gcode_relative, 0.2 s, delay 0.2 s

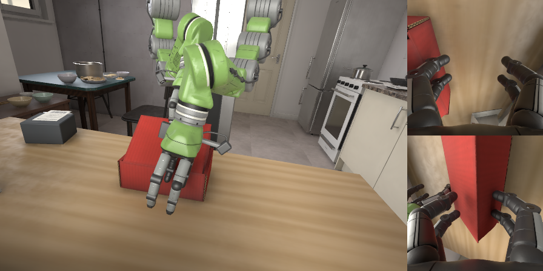R 504 20 900, 37 1 -93, -93 -3 -37, 56, tips 18 -36 147, 18 36 146, -18 36 146, -18 -36 146. L 678 47 826, 19 -17 -97, 98 6 18, 84, tips 18 51 147, 18 -50 147, -18 -51 146, -18 50 147. Base. Camera 1007 158 1103, -91 -14 -40, -19 98 9

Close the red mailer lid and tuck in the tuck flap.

T1 G91 G1 X0.1 Y0.0 Z-10.9 A-0.3 B2.9 C-0.1 S55.4
T2 G91 G1 X0.0 Y0.0 Z0.0 A0.0 B0.0 C0.0 S84.8
T2 M100 (index) 0.0 0.3 -1.1
